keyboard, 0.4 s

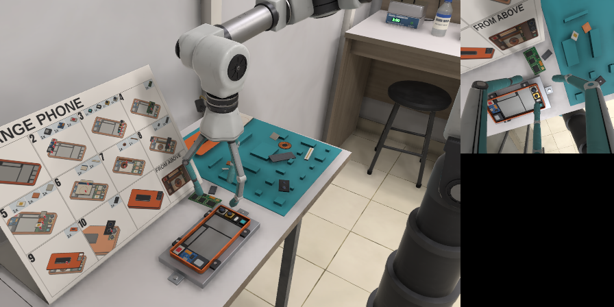R -6 563 683, 0 100 0, 100 0 8, 75, tips 0 -44 200, 39 22 200, -38 22 200. Base. Camera 626, 1 56 83, 100 -3 0

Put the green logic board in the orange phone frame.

> a7 f1 w11 e16 x46 thumb 0 13 -2 index -14 -8 -3 middle 14 -8 -3
